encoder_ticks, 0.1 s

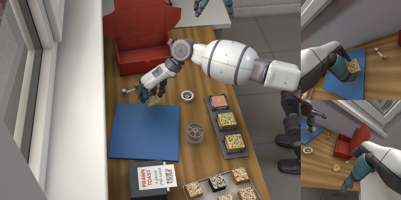R joints 152 19 -78 100 80 -100 79, 685 106 250, 0 0 -100, 100 0 0, 119, tips 21 -14 152, 30 130 154, 6 130 155. L joints -11 132 44 83 82 -64 67, 904 470 96, 4 2 -100, -82 -56 -4, 33, tips 21 -21 154, 21 -94 155, 9 -54 86. Torso joints 269. Base. Camera 767 1375 1182, 10 -63 -77, -99 -14 -1
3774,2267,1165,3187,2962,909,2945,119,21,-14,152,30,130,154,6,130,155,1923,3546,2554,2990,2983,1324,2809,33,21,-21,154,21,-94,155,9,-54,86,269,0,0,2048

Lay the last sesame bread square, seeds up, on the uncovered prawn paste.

3775,2266,1165,3187,2961,909,2946,119,21,-14,152,30,130,154,6,130,155,1985,3483,2539,3109,2963,1307,2819,18,22,-25,153,22,-91,154,9,-54,86,269,0,0,2048
